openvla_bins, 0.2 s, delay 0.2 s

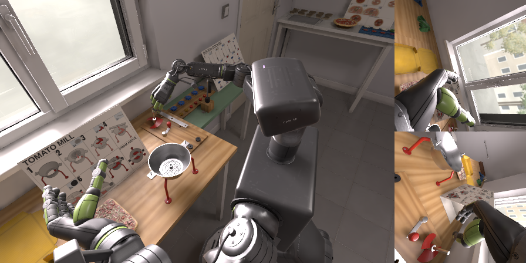R -186 -115 1057, -42 52 75, -35 66 -66, 28, tips 15 25 124, 24 68 126, 6 68 125, -10 41 66, -21 39 60. L -223 88 397, -29 -73 62, 89 -45 -11, 96, tips 15 12 123, 21 -106 124, 4 -106 125, -13 -107 122, -28 -104 102. Base. Camera 841, -3 -71 -70

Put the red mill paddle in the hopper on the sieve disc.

118 128 151 128 128 128 75 128 128 128 128 128 128 128 128 128 128 128 128 128 128 128 128 128 128 128 128 128 255 128 128 128 128 128 128 128 128 128 128 128 128 128 128 128 128 128 128
